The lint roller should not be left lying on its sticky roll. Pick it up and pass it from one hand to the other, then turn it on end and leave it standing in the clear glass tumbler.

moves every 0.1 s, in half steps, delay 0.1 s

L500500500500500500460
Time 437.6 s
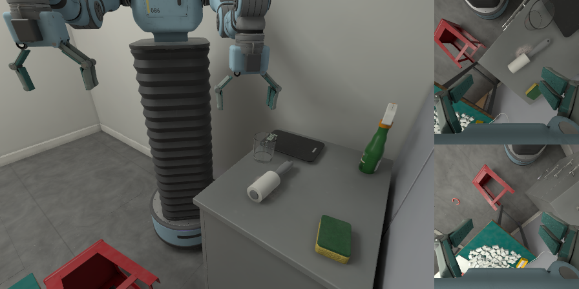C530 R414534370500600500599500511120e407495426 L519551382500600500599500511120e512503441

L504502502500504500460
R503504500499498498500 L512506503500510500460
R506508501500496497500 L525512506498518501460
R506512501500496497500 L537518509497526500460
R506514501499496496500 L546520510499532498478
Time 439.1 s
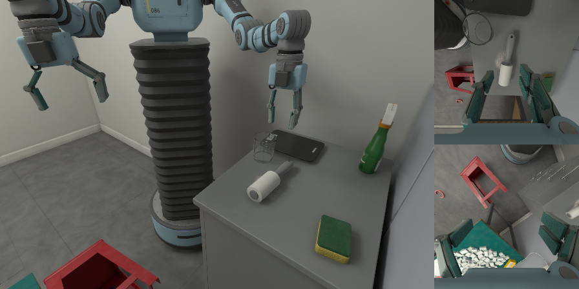C530 R419544370510599499597490523120e406502428 L549563392503600496579495439051e530513451

R504508502499496496500 L525506513499520496500
R501506502 L515504506500510497500
R500502500 L504502502
L500500500
hold
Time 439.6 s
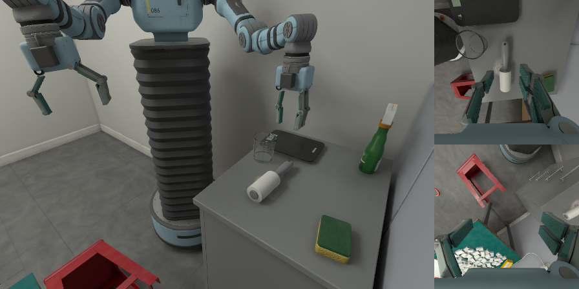C530 R419545370512599499596488525120e406502429 L553564394504600496573494432051e532515453

hold
R501504502 L500504500
R500514500e500518500 L498514501e500518500
R500530500e500534500 L498528501500502500500e501534502
R498546501e500546500 L500544500e501546502
R499550498e501548502 L502552499e500544500
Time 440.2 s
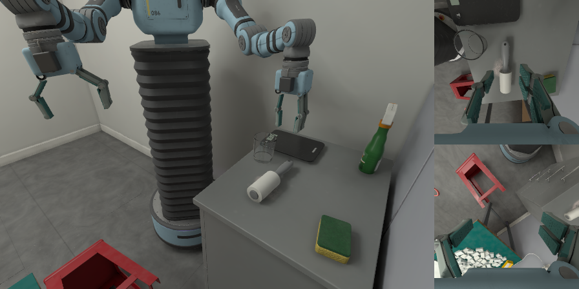C530 R419551370512599499596488525120e406509429 L553569394504600496572494431051e532521453

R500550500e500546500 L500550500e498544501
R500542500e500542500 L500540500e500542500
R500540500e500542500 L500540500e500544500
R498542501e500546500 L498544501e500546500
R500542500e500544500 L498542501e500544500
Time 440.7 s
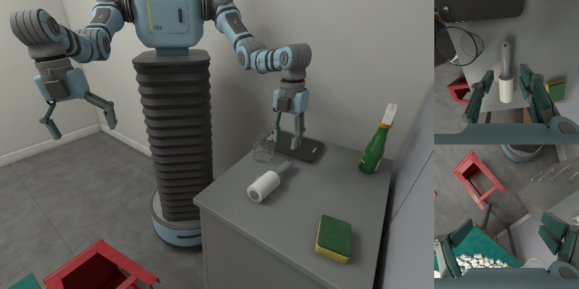C530 R419564370512599499596488525120e406521429 L553583394504600496572494431051e532533453

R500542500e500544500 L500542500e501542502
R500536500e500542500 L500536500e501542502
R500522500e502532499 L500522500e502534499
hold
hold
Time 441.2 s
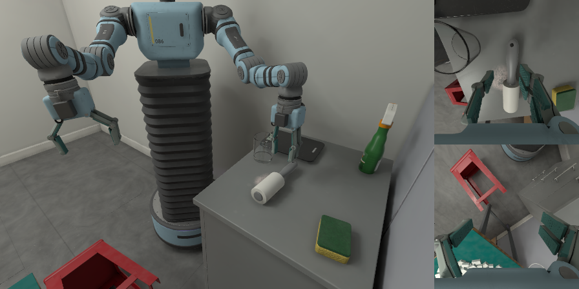C530 R419573370512599499596488525120e406530429 L553592393504600496572494431051e532542453

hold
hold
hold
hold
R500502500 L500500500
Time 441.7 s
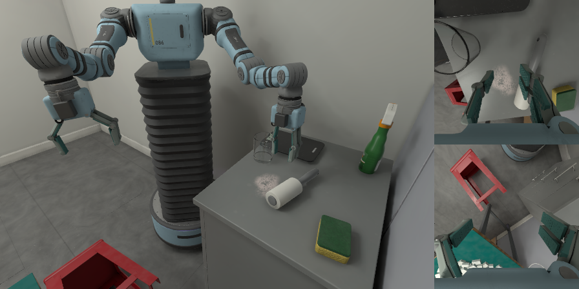C530 R419572370512599499596488525120e406530429 L553591394504600496572494431051e532542453

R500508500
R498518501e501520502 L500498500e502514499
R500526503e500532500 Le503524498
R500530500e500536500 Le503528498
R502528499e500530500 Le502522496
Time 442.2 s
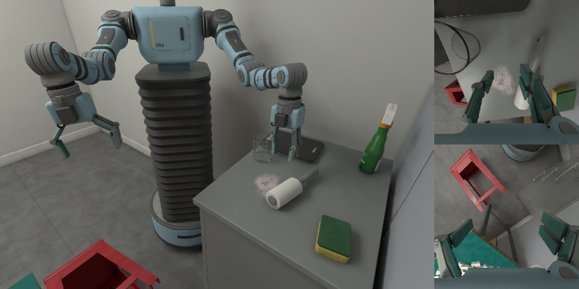C530 R419577370512599499596488525120e406535429 L553591394504600495572494431051e532546452

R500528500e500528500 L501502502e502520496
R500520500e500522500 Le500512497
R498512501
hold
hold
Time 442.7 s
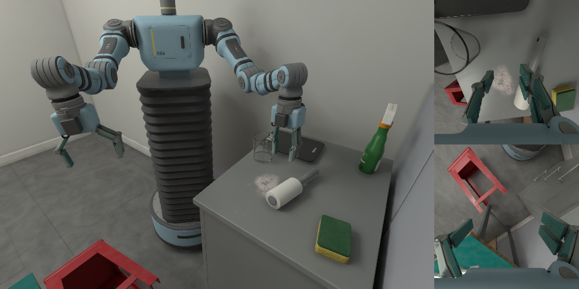C530 R419582370512599499596488525120e406540429 L553591394504600496572494431051e533549451

hold
hold
L514502492493504498500
L530502484487510493500
L551500478481516489500
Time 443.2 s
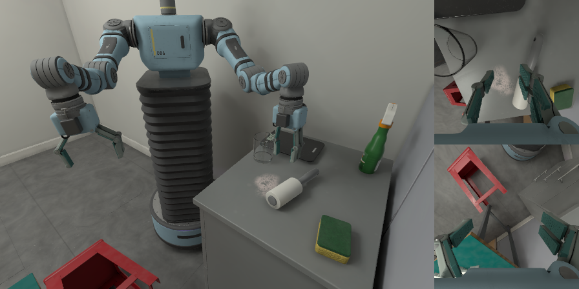C530 R419582370512599499596488525120e406540429 L555592392505600493571491430051e533549452

L563504471476520486500
L558526470480518488500
L542552472487512490500
L527566476
L517568479
